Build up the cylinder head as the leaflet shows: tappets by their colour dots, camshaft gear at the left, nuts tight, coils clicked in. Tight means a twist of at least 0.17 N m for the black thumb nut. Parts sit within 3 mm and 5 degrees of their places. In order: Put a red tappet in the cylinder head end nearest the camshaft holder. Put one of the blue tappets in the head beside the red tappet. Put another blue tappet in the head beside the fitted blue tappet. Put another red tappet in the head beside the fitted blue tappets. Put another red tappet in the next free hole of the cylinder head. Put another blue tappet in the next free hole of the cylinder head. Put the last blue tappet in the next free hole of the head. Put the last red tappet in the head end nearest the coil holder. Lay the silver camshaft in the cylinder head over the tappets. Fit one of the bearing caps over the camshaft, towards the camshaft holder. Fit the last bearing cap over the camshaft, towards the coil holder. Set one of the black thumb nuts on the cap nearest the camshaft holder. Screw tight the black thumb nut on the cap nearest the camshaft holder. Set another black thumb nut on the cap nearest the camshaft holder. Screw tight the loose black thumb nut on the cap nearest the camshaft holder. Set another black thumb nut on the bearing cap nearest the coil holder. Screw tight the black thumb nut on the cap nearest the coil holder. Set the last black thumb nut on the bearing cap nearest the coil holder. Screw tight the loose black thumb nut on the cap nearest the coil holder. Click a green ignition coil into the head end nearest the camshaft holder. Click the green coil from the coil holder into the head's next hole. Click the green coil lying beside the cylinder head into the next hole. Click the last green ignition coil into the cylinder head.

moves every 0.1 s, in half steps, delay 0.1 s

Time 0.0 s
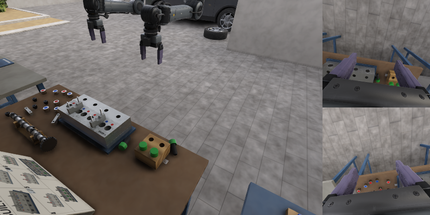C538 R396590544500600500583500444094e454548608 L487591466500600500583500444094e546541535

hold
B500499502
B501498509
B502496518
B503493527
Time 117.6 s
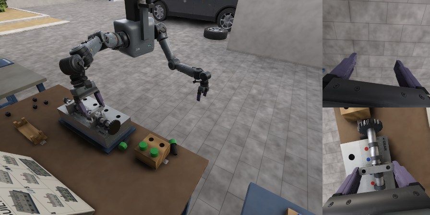C538 R424627403528594481444500417079e410578503 L592718566500600500568500574094e532668634

R500532500
R500526500
R500516500
R500506500
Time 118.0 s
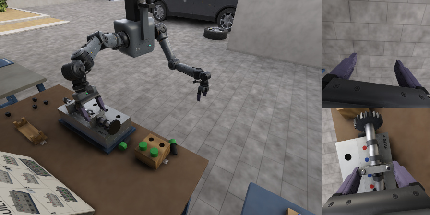C538 R424633403528594481444500417079e409578503 L592718566500600500568500574094e532668634

R500502500
hold
R500502500500500500510
hold
hold
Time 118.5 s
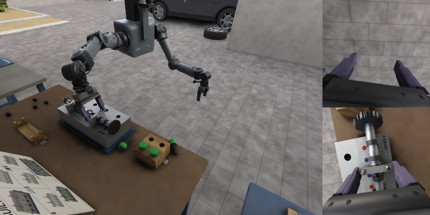C538 R424633403528594481444500417079e408578503 L592718566500600500568500574094e532668634

hold
hold
hold
R500496500
R500476503
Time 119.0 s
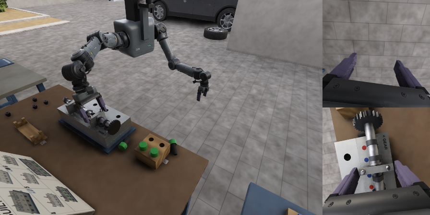C538 R424633403528594481444500417089e408578503 L592718566500600500568500574094e532668634

R496456505500502500460
R474450508498512499460
R447458513498522499460
R425474518497530498460
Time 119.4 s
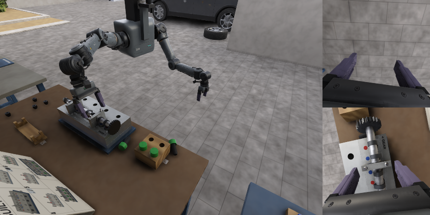C538 R422626404528594479440500420083e407573505 L592718566500600500568500574094e532668634

R414490520497534498471
R411498520497536498500
R411498520496536499500
R413496521496536499500
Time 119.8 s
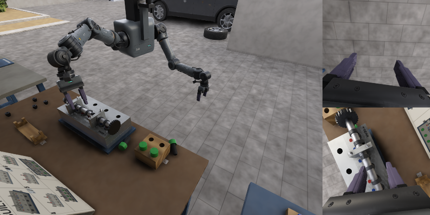C538 R404622408523593470422500437048e394562512 L592718566500600500568500574094e532668634

R411496520497536498500
R410498522497538498500
R410498522497538498500
R411500520496536499500
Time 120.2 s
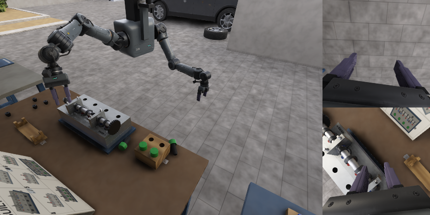C538 R384621412515591462408499461040e381559519 L592718566500600500568500574094e532668634

R410504522496536499500
R412512523496536499500
R409522523494536501500
R409528523494536501500
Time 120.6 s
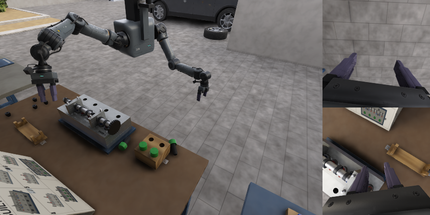C538 R364623417505590456401500488040e369560525 L592718566500600500568500574094e532668634

R410532524496538502500
R409532523496538502500
R409532523494536501500
R410532524494536501500
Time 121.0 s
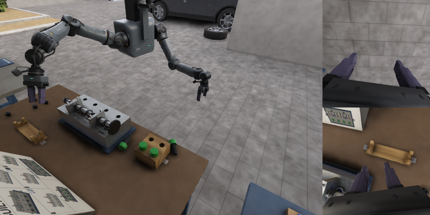C538 R344629422491588453401499517040e360564530 L592718566500600500568500574094e532668634

R409532526496536502500
R409532526498536503500
R409532526496538505500
R409530526495538504500
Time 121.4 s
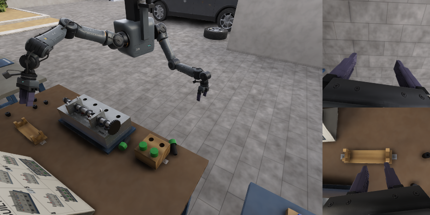C538 R324637428478586454410499543040e355568533 L592718566500600500568500574094e532668634

R409530526495536504500
R409532526496536505500
R409532526496536505500
R411532527498536503500
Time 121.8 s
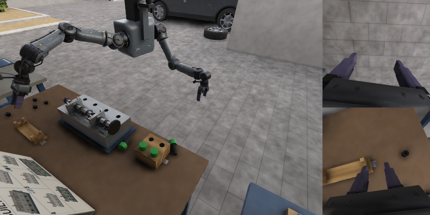C538 R303644433463584460426499567040e353574532 L592718566500600500568500574094e532668634

R412530528498536503500
R426528524496530505500
R441526518498524503500
R451526515498522503500
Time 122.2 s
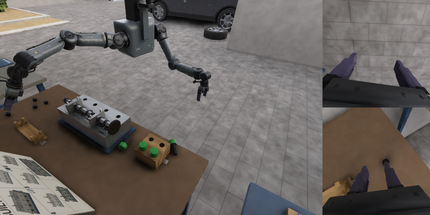C538 R285650439452582469446500584040e354584526 L592718566500600500568500574094e532668634

R464532510498516503500
R478532506499508502500
R489520504502504501500
R497506500
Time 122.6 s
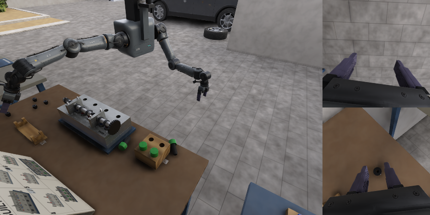C538 R276657442447581474456500590040e358595520 L592718566500600500568500574094e532668634

hold
hold
R502512497
R504524498498500499500
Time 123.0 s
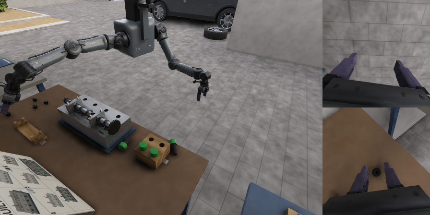C538 R276658442447581475457499590040e359596519 L592718566500600500568500574094e532668634

R504528498
R501522498
R500514500
hold
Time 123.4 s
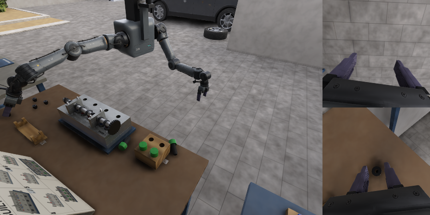C538 R276663441447581474457500590040e359599519 L592718566500600500568500574094e532668634

hold
R500498500500500500460
hold
hold
hold
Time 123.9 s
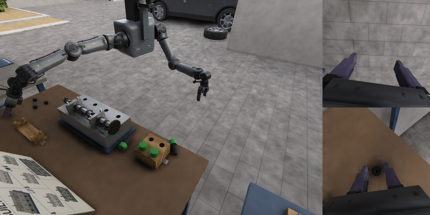C538 R277664441447581474457500590040e359599519 L592718566500600500568500574094e532668634

hold
hold
hold
hold
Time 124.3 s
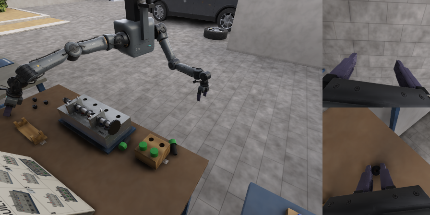C538 R277664441447581474457500590021e359599519 L592718566500600500568500574094e532668634

R501498498
R511480499
R527462498500502500500e487466513
R555456494500504500500e482442524
R579460495500506500500e481428531
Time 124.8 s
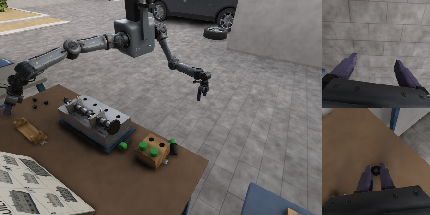C538 R279659441447581474457500590021e358595520 L592718566500600500568500574094e532668634

R592460498500506500500
R599462496501506498500
R600460491501506498500
R599460490501506498500
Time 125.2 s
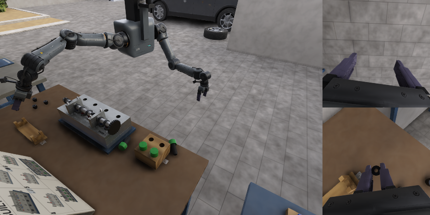C538 R299650440446581477461500592021e355581526 L592718566500600500568500574094e532668634

R597460492500508500500
R599462493500508500500e533466483
R600462491501506498500e551450479
R601462490501506498500e564444476
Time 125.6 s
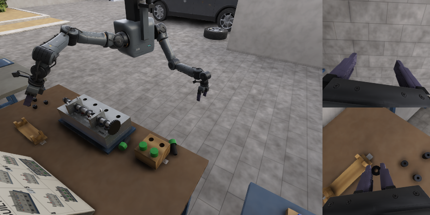C538 R320641438444580480466500594021e360575524 L592718566500600500568500574094e532668634

R602462492501508498500e574440479
R599462493501506498500e583440481
R600462491500506500500e591444484
R599462493500506500500e597450486
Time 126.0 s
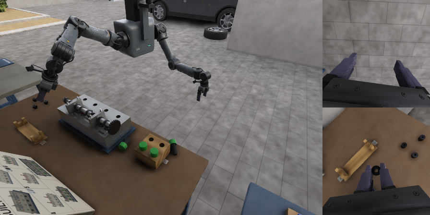C538 R342632437444581483471500596021e376562520 L592718566500600500568500574094e532668634

R600462491501506498500e599458490
R599464493501508498500e590474488
R600466491500508500500e581490487
R600472491500506500500e578500487
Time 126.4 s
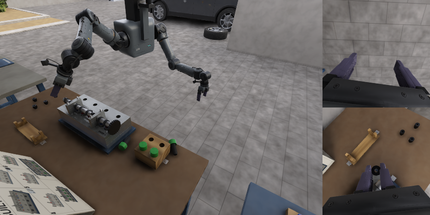C538 R364624435443581486476500597021e397553517 L592718566500600500568500574094e532668634

R596478493500506500500
R588484494500506500500
R562502495500504500500
R535520497
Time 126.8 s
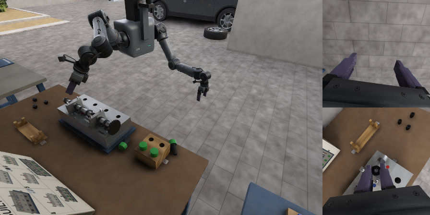C538 R386619434442581488480500598021e414554514 L592718566500600500568500574094e532668634

R514518498
hold
hold
hold
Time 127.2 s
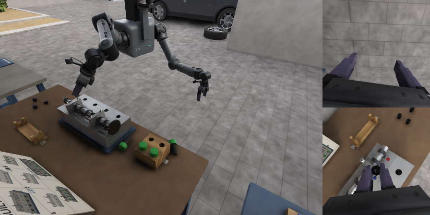C538 R390622433442581489481500598021e417556513 L592718566500600500568500574094e532668634

hold
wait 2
R497498500
hold
hold
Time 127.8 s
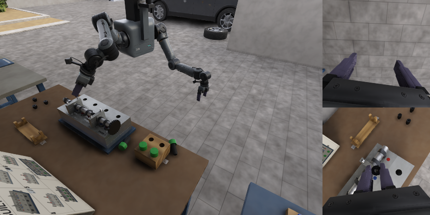C538 R390621433442581489481500598021e417555513 L592718566500600500568500574094e532668634

hold
R503508500
R504516498
R503520500
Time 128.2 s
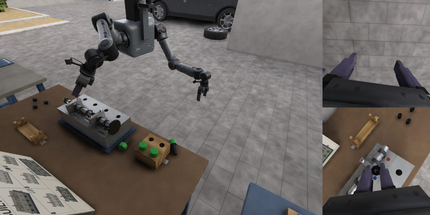C538 R390622433442581489481500598021e416556513 L592718566500600500568500574094e532668634

R502520501
R500512500
R500506500501500498500
hold
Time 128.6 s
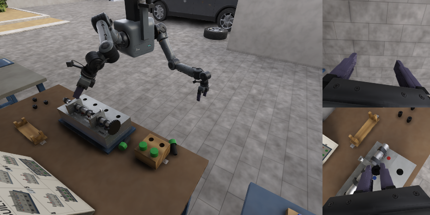C538 R391625433442581489481500598021e416556513 L592718566500600500568500574094e532668634

hold
R500508500501500498511
hold
hold
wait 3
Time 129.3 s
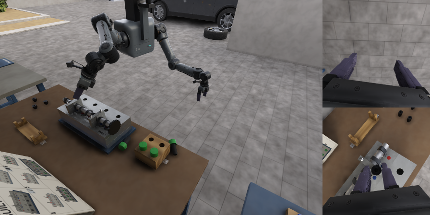C538 R391626433442581489481500598032e416557512 L592718566500600500568500574094e532668634

R500498500
R500498500500500493500
R500500500502500484500
R500502500504500475500
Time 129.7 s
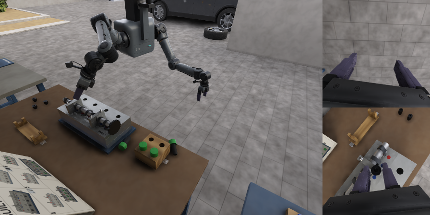C538 R391626433445583490481500598032e415557512 L592718566500600500568500574094e532668634

R500502500505500471497
R500502500507500468500e472496506
R502500501506500466500
R504498501506500466500
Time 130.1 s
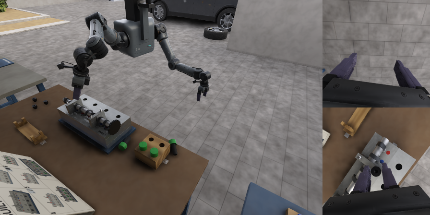C538 R391626433466594494481500598029e408556513 L592718566500600500568500574094e532668634

R503500500506500466500
R500500500507500468500
R502498501505500471500
R503500500504500478500
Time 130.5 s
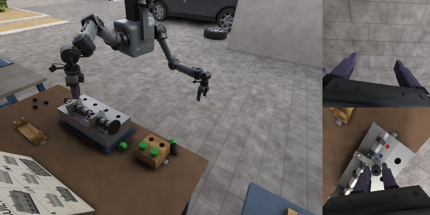C538 R391626433490599498482500598029e403558512 L592718566500600500568500574094e532668634

R503500500502500484500
R500500500502500491500
hold
hold
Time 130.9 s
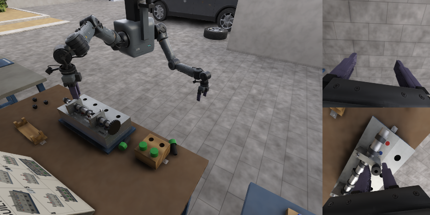C538 R391626433500600500481500598029e400560512 L592718566500600500568500574094e532668634

hold
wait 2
R502502501
hold
hold
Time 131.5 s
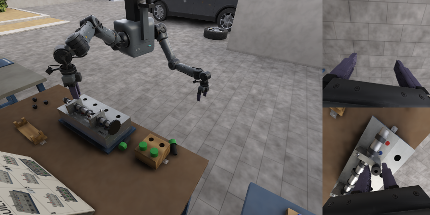C538 R392626433500600500481500598029e400560512 L592718566500600500568500574094e532668634

hold
R500500500500454500500
R500500500500408500500
R500498500500394500500
R498500499500394500500
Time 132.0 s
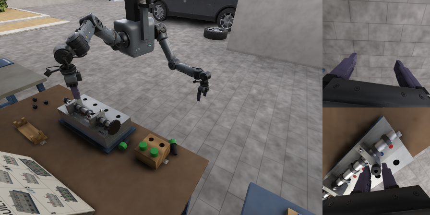C538 R392626433500600500449500586029e400557513 L592718566500600500568500574094e532668634

R500500500500394500500
R500500500500394500500
R500498500498394499500
R500500500498394499500
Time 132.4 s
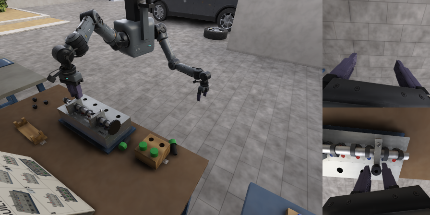C538 R392626433500600501402500522029e401552516 L592718566500600500568500574094e532668634

R500500500500394500500
R500500500500394500500
R501500498500394500500
R500500500500394500500
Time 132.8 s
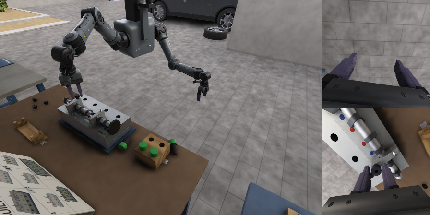C538 R392626433500600500418500443029e402549519 L592718566500600500568500574094e532668634

R500500500498394499500
R500500500498394499500
R500500500500394500500
R500500500500394500500
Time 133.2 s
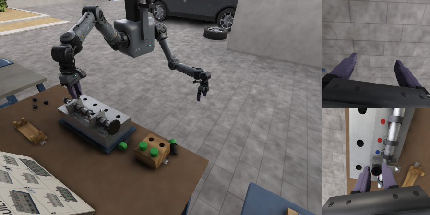C538 R392626433500600500485500401029e404547520 L592718566500600500568500574094e532668634

R501498498500394500500
R500500500500394500500
R500502500500394500500
R500500500500402500500
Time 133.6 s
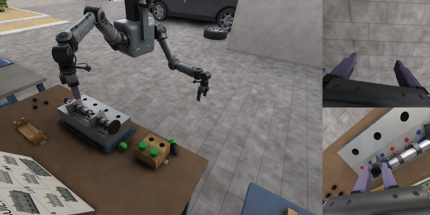C538 R392626433500600500562500422029e406548519 L592718566500600500568500574094e532668634

R500500500500440500500
R500500500501480498500
hold
R500500500500500500483
